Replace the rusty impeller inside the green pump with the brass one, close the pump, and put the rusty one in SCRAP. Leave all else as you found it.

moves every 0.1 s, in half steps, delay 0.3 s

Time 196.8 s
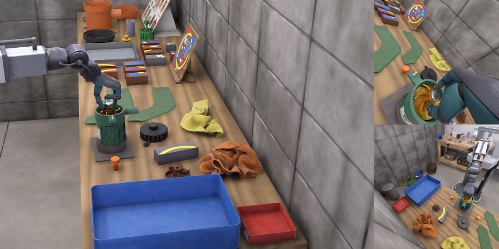C527 R431700678500600499579501561015t515523622i516572623m506536586r492532578l482532570e389649649

R503500497503388503500
R504498498503388503500
R501498498502386501500
R501500498500386503500
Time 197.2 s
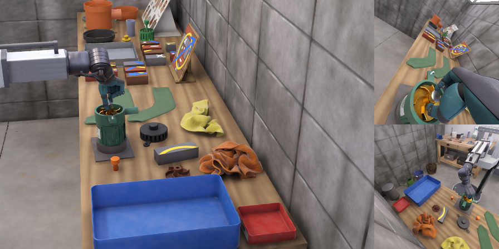C527 R431700678501600499508501600016t515523622i516572623m506536587r492532578l482532570e409650643

R501500498500396503500
R503498500500434503500
hold
R500498497499494502500
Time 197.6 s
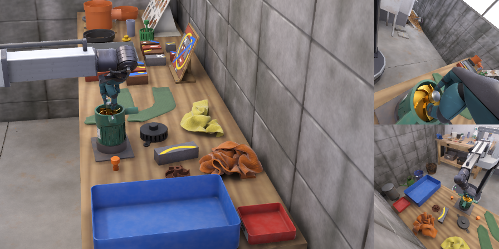C527 R431700678501600500432501573016t515523622i516572623m506536587r492532578l482532570e429650652

hold
hold
R501500498t500502500i499502501
Rt500505500i499498500
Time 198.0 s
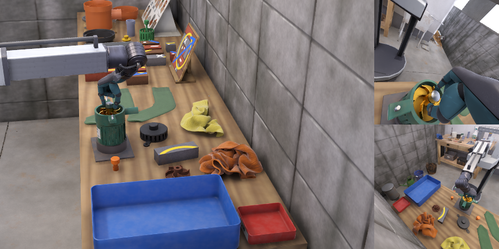C527 R431700678500600500413500550016t515524622i516572623m506536587r492532578l482532570e434650658

Rt500509500i500494500
Rt500505500i500493500
Rt500504500
R501500498500506500500t500499500i500495500
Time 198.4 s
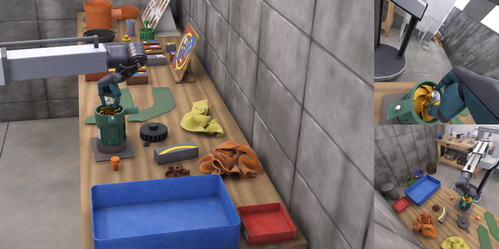C527 R432700678500600500413500549014t515525622i515573623m506536587r492532578l482532570e434650658

R501500498500526500500t501505498
R500500497500552500500t502513496i502488498m500499496r500499496l501500497
R500500497500580500500t502520493i503482496m500498496l501499496
R501498498500600500500t502520493i503481495m500498496r500499496l502499496
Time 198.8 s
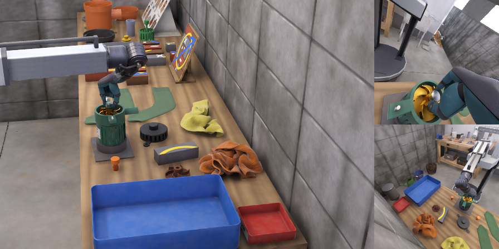C527 R432700678500600500414500551007t515529622i515567623m506536587r492532578l482532570e434650658

R501498498500610500500t503521492i503480494m500498496r500499496l502499496
R500498497501612498500m500498496r500499496l502500496
R500498497501612498500m500499496r500499496l501499496
R498498499500612500500i502480495m500499496r500499496l501499496
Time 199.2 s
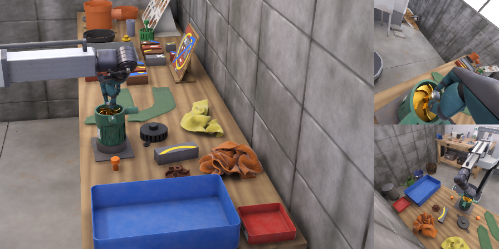C527 R432700678500600499452501588004t515531622i516565623m506535583r492531575l483531566e425650648

R498500499498612499500m500499496r500499496l500500497
R501500498500612497500m500499496r500499496
R500500497500612497500m500499496r500499496l500501498
R500500497498612499500i503481495m500499496r500500496
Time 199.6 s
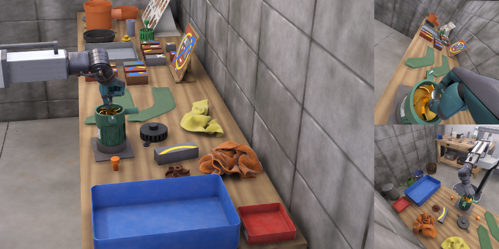C527 R431700678499600500533501594003t515531622i516565623m506533578r492529570l484530561e403650643

R500500497497614497500
R500498497497612497500m500500497r500500497l500500499
R501498498497612497500
R501500498496614499500
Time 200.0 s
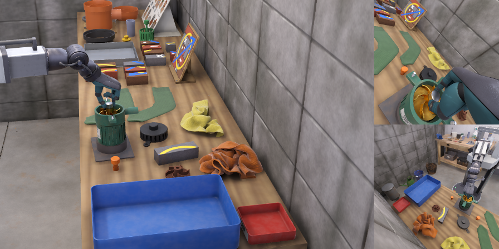C527 R431700678499600501592501540002t515531622i515564623m507532573r492528566l483531558e386650652

R501498498497614500500
R501498498497612500500
R503498497496612502500
R501498498496614502500
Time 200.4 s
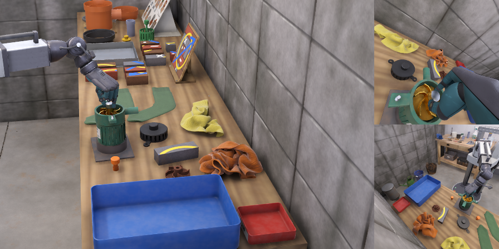C527 R431700678500600501591500460002t516531622i516564623m507532571r492528564l483531557e384650671

R501498498496612502500
R501496498497604503500
R503496497497566503500
R503496497499526502500
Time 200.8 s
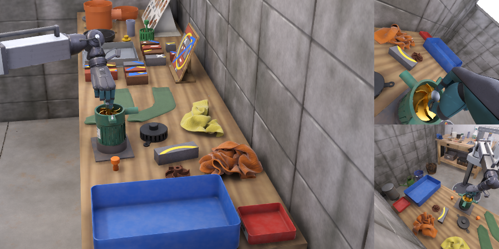C527 R431700679501600501532501405002t516531622i516564622m507532571r492528564l483531557e399650688

hold
hold
Rt502516495i502486497
Rt501505498i501495499
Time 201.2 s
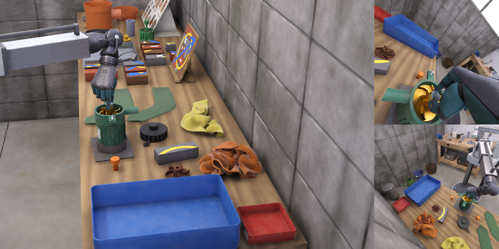C527 R432700679501600500482500402002t515531622i516564622m507532571r492528564l483531557e412650692

Rt500499500i500501500r501500500
R500498497500496500500r500500501
R501498498500478500500i500501500r499500500
R501500498502454501500t500500499i500501500r499500500
R500500497502426501500t500498499i499503500
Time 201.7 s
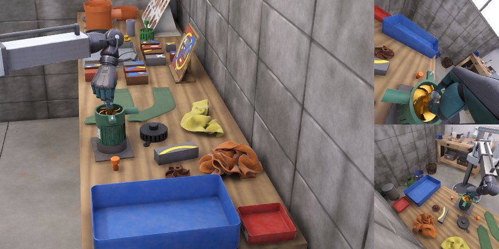C527 R432700678500600500482500402005t515528622i516565623m507532571r493528565l483531557e412650692

R498500499500408500500t500494499i499506500m500500503r500500503l500500503
R498500499500400500500t500494500m500501507r500501506l500500505
R500500497501398498500t500497500m500500509l500501510
R500500497501396498500m500503510l500501506
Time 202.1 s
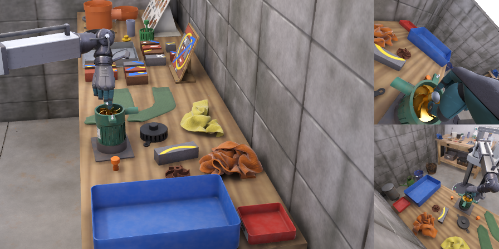C527 R432700678499600500523500403008t515527622i515567623m507532571r492528565l483531557e404650690

R500500497501396498500t500501500r499501503
R500500500503396500500m500502504r499501503l500501502
R501500498503398500500m500501503r499501503l500501503
R501500498504398498500m499501503r500501503
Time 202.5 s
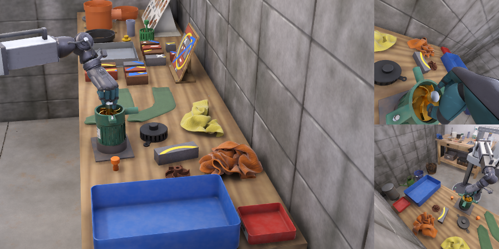C527 R431700678499600499583500445015t515523622i515572623m507533581r492529572l482531565e388650678

R500500497504398498500r500501503l500501502
R500500497503398500500m500501502l500501502
R501500498504398501500m500501501
R504500498504398501500r500500501l500500503
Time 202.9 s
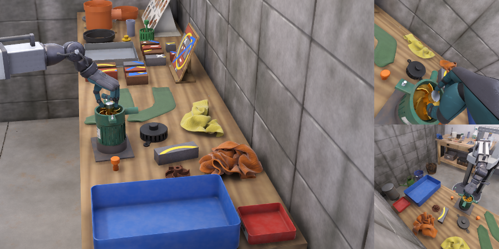C527 R431700679500600499599500517015t515523622i515572623m506535585r491531576l482532567e383650660

R504498498504396501500
R503498500504398501500l500500501
R501498498504396501500l500500501
R501500498503396503500
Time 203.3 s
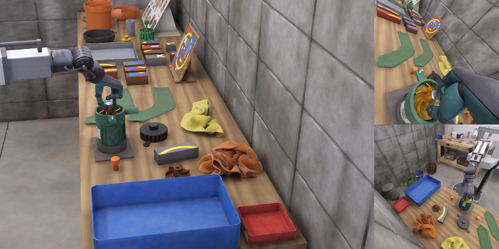C527 R431700678500600499561501579016t515523622i515572623m506536586r491531578l482533570e392650646

R503500497502404501500
R501498498502438501500
R501498498
hold
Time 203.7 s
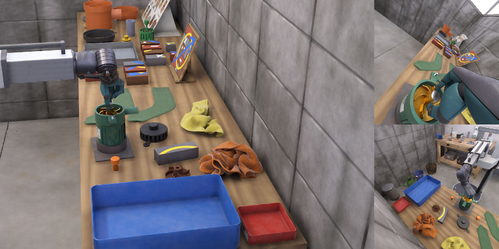C527 R431700678501600500490501600016t515523622i515572623m506536587r491531579l482532571e411650643

R501500498500500503500
hold
Rt500501500i500501500
Rt500505500i500498500
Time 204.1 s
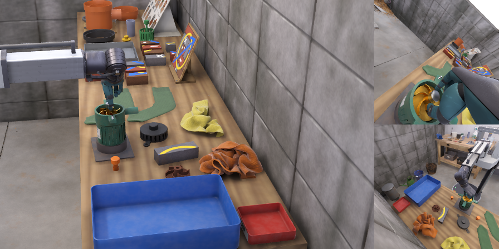C527 R431700678501600500472500596016t515523622i515572623m506536587r491531579l482532571e419650645

Rt500508500i500494500
R500500497t500510501i501491500
Rt500510500i501491499
Rt500500499i500498500
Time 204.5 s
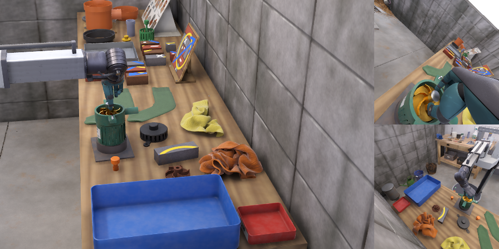C527 R432700679500600500472500596013t515526622i515571623m506536587r491531579l482532571e419650645

R501500498500504500500t502513494i502487497m500499498r500499497l501500498
R501500498500524500500t504527487i505473491m500498496r500499496l501499496
R501498498500548500500t505536481i507464485m500498496r500499496l502499496
R500498497500576500500m500498496r500499496l502499496
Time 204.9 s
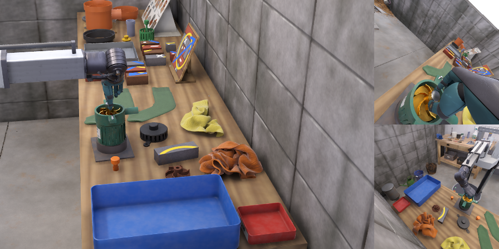C527 R431700678500600500473500596006t515530622i515566623m506536587r491531579l482532571e419650645

R497498497500598500500t509534482m501498496r500499496l502500496
R500498497498606499500t511534481m501499496r500499496l501499496
R503498497498606499500m500499496r500499496l501499496
R503498497498608499500t511534481m500499496r500499496l500499496
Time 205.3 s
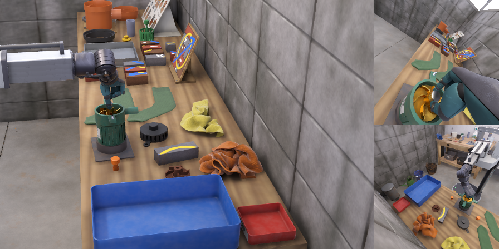C527 R431700679499600500515500599001t511532621i517563622m506534582r492530574l483531565e410650643

R501498496498608499500m500499496r500499496
R500498497498608499500t508534482m500499496r500499496l500500498
R501498498497608497500m500499496r500499496l500501498
R501498498497606497500
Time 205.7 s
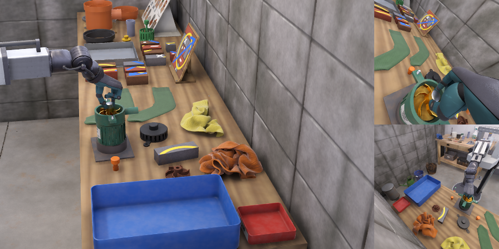C527 R431700678499600500581501558001t515532621i516564622m507532577r492529570l484530560e391650647

R501498498497608500500m500500497r500500497
R501498498497608500500
R501496498496606499500
R501496498497588500500t505534482m500501498r500501498
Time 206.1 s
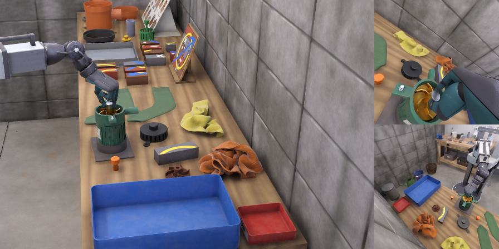C527 R431700678500600501599500484000t517532621i516564622m507531573r492528566l483531557e382650663

R503496497496566502500
R503496497497556503500
R503496497497556503500
R503496497499554502500
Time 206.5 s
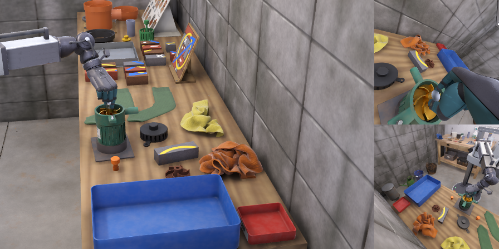C527 R431700679501600501566500425001t516532621i516564622m507532570r492528565l483531557e389650680

R503496497499554502500
R501496496499554502500
R501496496497554503500
R500496497499556504500
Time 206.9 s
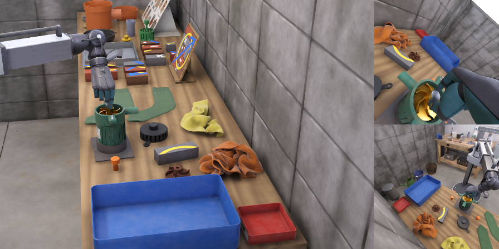C527 R431700679501600500531500405001t515532621i516564622m507533570r492529565l483531557e397650688

R500494497500552503500
R500494497499532502500
R500494497499512502500
Rt512534481r500500498
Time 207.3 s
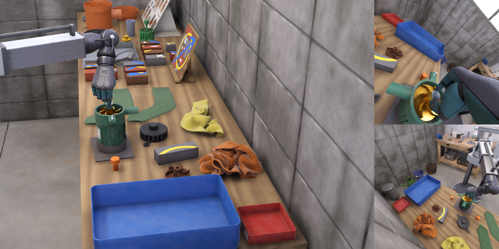C527 R432700679501600500492500400001t512532621i516563622m507533570r492529565l483531557e408650691

hold
hold
Rt508526489i504476492r500500499
Rt501508498i501493499r499500500
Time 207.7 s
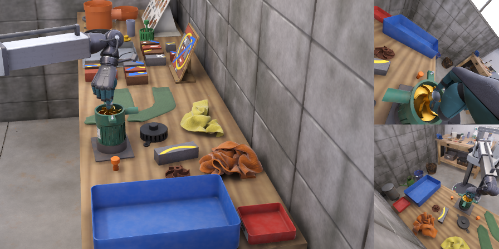C527 R432700679501600499483499402001t512532621i516563622m507533570r492528564l483531557e412650692

Rt498500500i499500500r500500501
Rt498500500i495501500r500501500
Rt499500499i499501500r500500499
Ri499501500r500500499
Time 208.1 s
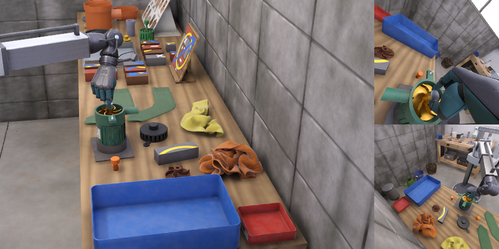C527 R431700679500600499482499402003t514531622i520564623m507533570r492528564l483531557e412650692

Rt501498499i499503500
Rt502493499i498509499m500501506r500500503l500500502
Rt503488500i498513500m500502509l500500508
Rt502491501i499509500m500500509r499502509l500500505
Rt501496501m499502508l500501508
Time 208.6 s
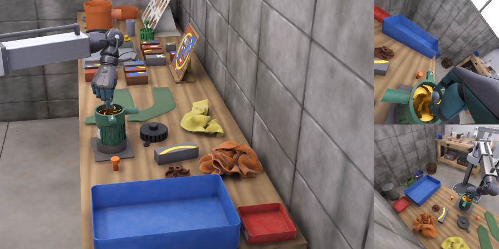C527 R431700678500600499482499402006t512528621i517566623m507533570r492529565l483531557e412650692

Ri500500499m499502505r499501505l500501505
Rt500501500i499499500m499503505r500501503l499501504
R501494498t500497500i499503500m500501503r500501503l500501502
R502474501499498494500i500503500l500501502
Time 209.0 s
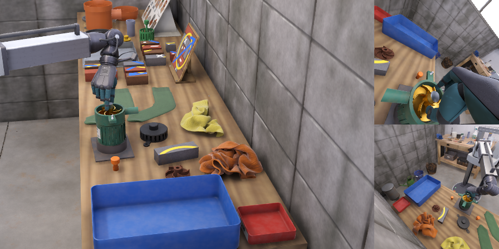C527 R431700678500600499482499402023t515518622i515578623m507534580r492530573l483531563e412650692

R505454509500494487500m500500502l500500504
R522456536499490479500l500500503
R539472563498488475500m500500502
R552486582497486472500
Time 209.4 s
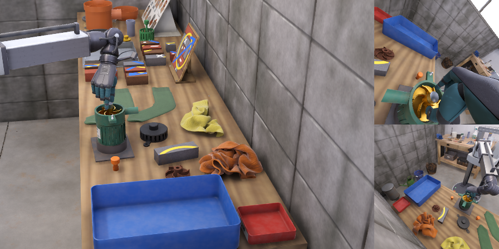C527 R432698679502600499483499401026t515516622i515579623m506536585r492531577l482532568e412648692

R556500586499486470500
R559514582499486470500
R559528572498484467500
R559550551500484466500
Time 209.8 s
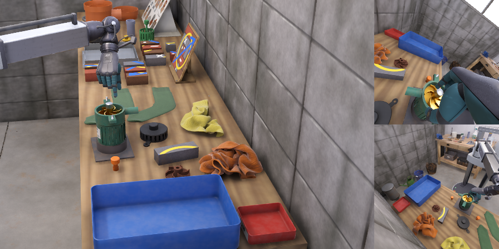C527 R439691691519598499491500400028t515515622i515580623m506536587r492531578l482532570e409643703

R557572529502484466500
R553588502504484467500
R545596483504486470500
R540596476504488473500
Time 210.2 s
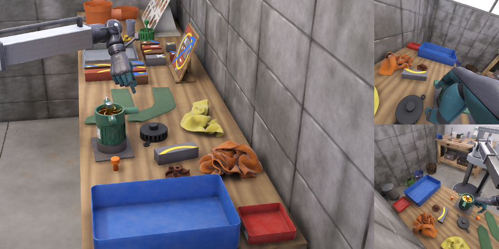C527 R453696707541591501502500400028t515515622i515580623m506536587r492531578l482532570e410652717

R535588477503488477500
R525568482502490481500
R517546486503494487500
R509524489
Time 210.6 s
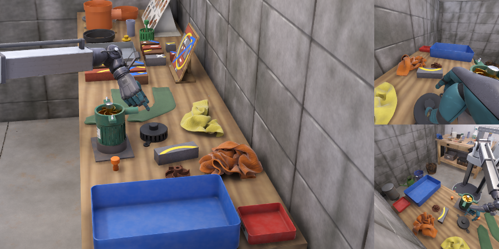C527 R464715706560580508513500401028t515515622i515580623m506536587r492531578l482532570e409674713

R504508493500498497500
hold
R501500498
R501502498
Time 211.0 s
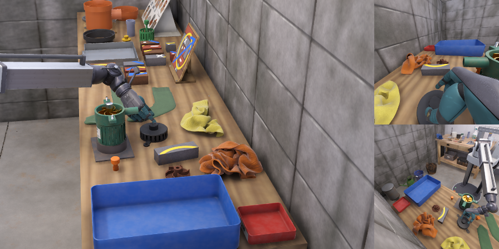C527 R468726704567574512518500402028t515515622i515580623m506536587r492531578l482532570e408686708

R501514498
R501524496
R501526496
R503524497
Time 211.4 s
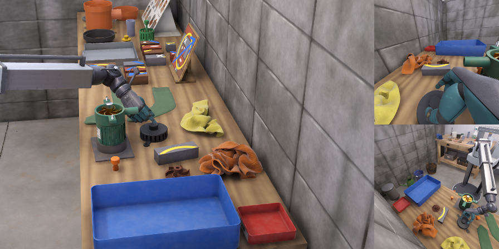C527 R468726704567573512518500402028t515515622i515580623m506536587r492531578l482532570e408686708

R501522498
R501518498
R501510498
hold
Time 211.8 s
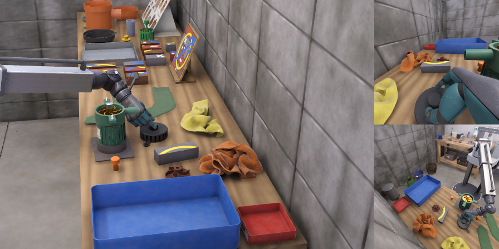C527 R468731704567573512518500402028t515515622i515580623m506536587r492531578l482532570e408691708

R500500497
hold
hold
Ri499499500
Rt500503500i499495500
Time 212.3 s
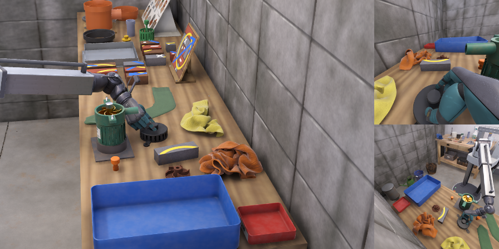C527 R468734704567573512518500402028t515515622i515580623m506536587r492531578l482532570e409693708

Rt500507500i500492500
Rt500510500i500490500
R501498498500502500500t500509500i500494500
Rt500502500i500494500
Rt501500499i501494499m500500499
R501500498t501506497i502488498m500499497r500499497l501500498
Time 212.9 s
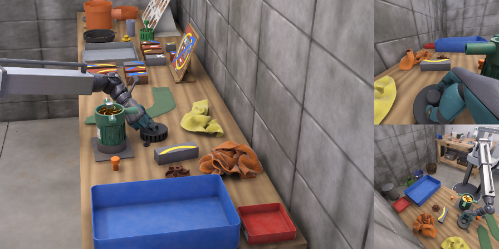C527 R468734704567573512518500402018t515521622i515572623m506536587r492531578l482532570e408693708

Rt501514496i502485497m500498496r500499496l501499496
Rt502517495i502486497m500498496r500499496l502499496
Rm500498496r500499496l502499496
Rt502516496i502486497m500498496r500499496l502500496
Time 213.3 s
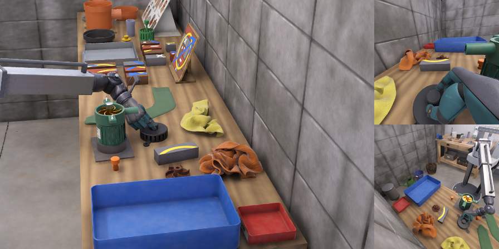C527 R468734704567573512517500402016t515521622i515568623m506536586r492531578l482532570e409693708

Rm500499496r500499496l501499496
Rm500499496r500499496l501499496
R498496499m500499496r500499496l500500497
Rm500499496r500499496
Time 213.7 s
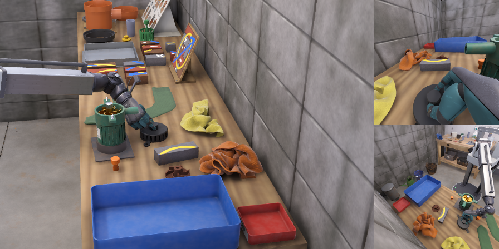C527 R468734704567573512517500402013t515522621i515567623m506533580r492530572l484531563e409693708

R501498498m500499496r500499496l500500498
Rm500499496r500500496l500500498
hold
R497486500m500500497r500500497l500501499
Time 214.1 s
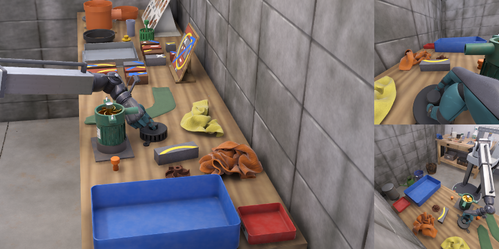C527 R468733704567573512517500402013t515522621i515567623m507532576r492529568l483530559e408693708

R495460503
R485436511
R469420521m500501498r500501498
R458410532
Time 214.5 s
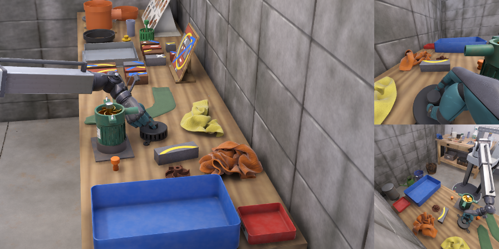C527 R468732704567573512517500402012t515522621i515567623m507532572r492528565l483531557e408692709

R453410539
R451410540502496501500
R451410540502490501500
R448408538500486500500
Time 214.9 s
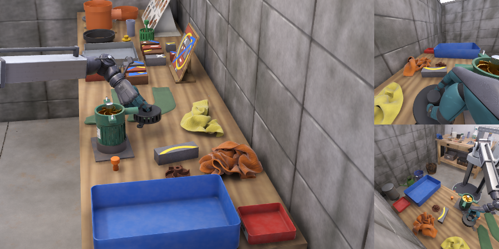C527 R461714710567573512517500402013t515522621i515567623m507533570r492529564l483531556e403678712

R446412534500482500500
R438420519500480500500
R423432499500478500500
R414450476501476498500
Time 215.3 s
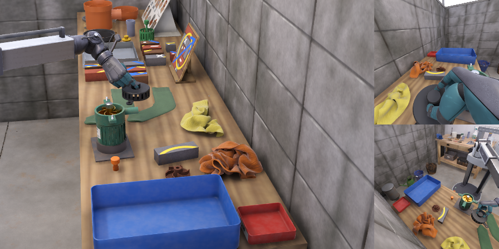C527 R449695718566574517525500403013t515522621i515567623m507533570r492529564l483531556e392661717

R409472453501476498500
R426486429500478500500
R453496409500478500500
R489500397500478500500
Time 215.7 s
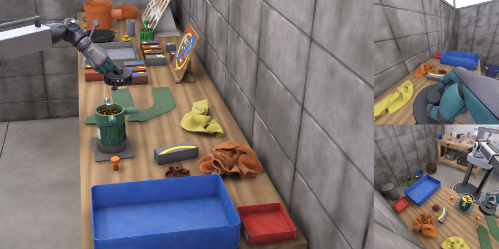C527 R432682717562573528541500409013t515522621i515567623m507533570r492529564l483531556e374648710

R518500390500480500500
R535500392500482503500
R538502397502482501500
R532512417500484500500
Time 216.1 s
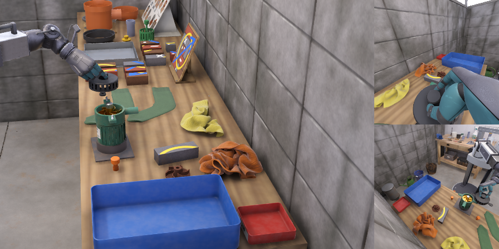C527 R424681698557573538556500417013t515522621i515567623m507533570r492529564l483531556e360647686

R519528446500488500500
R509528474500494500500
R505514491
hold
